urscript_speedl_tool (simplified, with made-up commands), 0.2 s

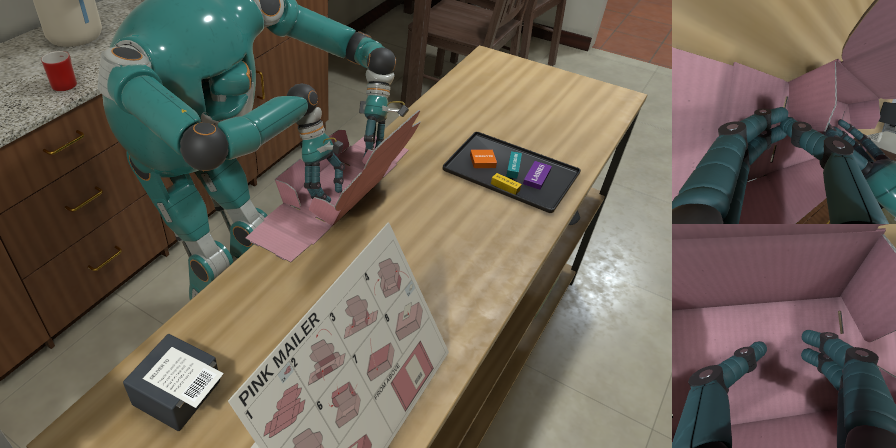R -10 973 1173, 28 90 -32, -62 -9 -78, 38, tips 0 -28 145, 12 28 147, -12 27 147. L 92 954 1302, -11 78 -62, -30 -62 -73, 0, tips 0 5 144, 12 -4 146, -12 -3 146. Base. Camera 995, 0 68 74, 100 0 0

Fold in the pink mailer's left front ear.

right: speedl(in_tool([0.000, 0.000, 0.000, 0.00, 0.00, 0.00]), a=5)
right: rq_move(153)
right: set_thumb([0.000, 0.000, 0.000])
right: set_index([0.000, 0.000, 0.000])
right: set_middle([0.000, 0.006, 0.000])
left: speedl(in_tool([-0.027, -0.126, -0.140, -0.02, -0.30, 0.19]), a=5)
left: rq_move(255)
left: set_thumb([0.000, 0.000, 0.000])
left: set_index([0.000, 0.000, 0.000])
left: set_middle([0.000, 0.000, 0.000])
set_base([0.000, 0.000, 0.00])
